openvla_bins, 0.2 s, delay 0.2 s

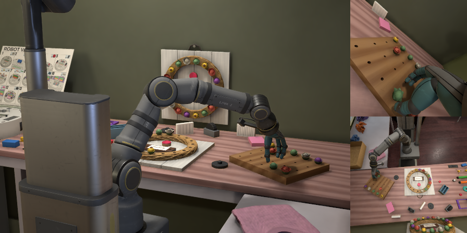R 327 135 1620, 0 97 24, 75 -16 64, 49, tips 13 8 104, 20 70 105, 6 70 105. Base. Camera 1381, 0 -97 -25

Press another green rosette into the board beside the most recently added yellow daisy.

128 128 128 128 128 128 153 128 128 128 128 128 128 128 128 128 128 128 128
